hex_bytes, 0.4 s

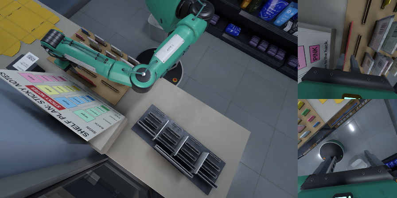R -344 456 1000, 0 100 0, -51 1 86, 110. L -331 684 388, 1 100 1, 55 -1 83, 20. Base. Camera 795, 7 94 32, 100 -8 0

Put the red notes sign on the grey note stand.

7FE7FC7FE8008008000008637F2800800800800D1F800800800
